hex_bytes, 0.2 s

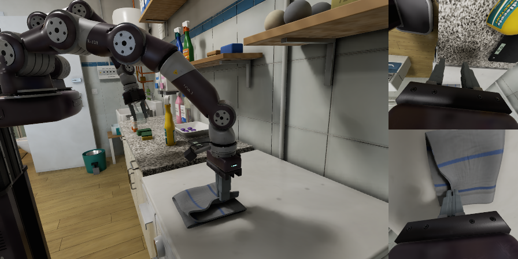R 60 311 506, -2 100 5, -43 -6 90, 3. L -261 154 944, 22 96 -15, 90 -14 41, 40. Camera 357, -2 24 97, 100 6 0

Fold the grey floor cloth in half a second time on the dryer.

80278B7E4800800800FFF80180080080080080093A
